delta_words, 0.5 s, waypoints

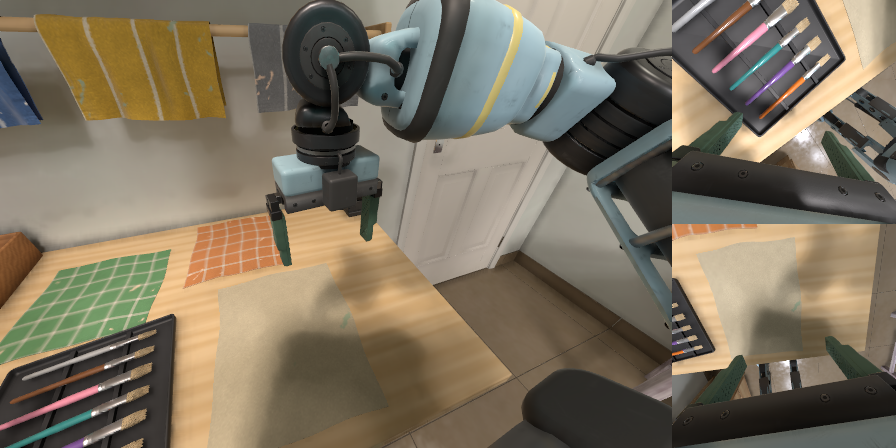R -10 209 255, 0 100 0, 91 0 42, 110. L -411 349 11, 25 96 8, 88 -19 -44, 110. Base. Head -25 35. Camera 458, 0 57 82, 100 0 0

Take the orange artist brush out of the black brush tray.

R up 1 tipaway 0 L right 36 down 3 away 28 tipaway 1 cw 20 tipleft 7
